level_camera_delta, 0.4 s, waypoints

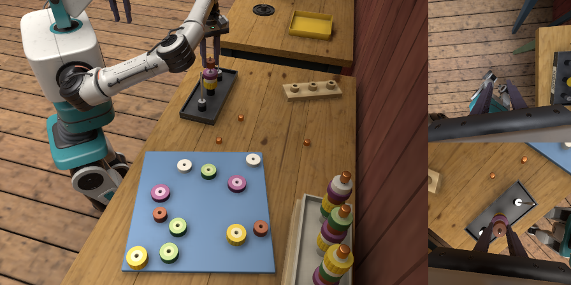R -16 709 1071, 0 100 0, -93 0 -36, 36. L -362 630 1262, 1 100 1, 97 -1 -23, 40. Base. Camera 870, 0 73 68, 100 0 0

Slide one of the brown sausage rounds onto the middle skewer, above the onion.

R500532500500500500498 L500500500 B500500500
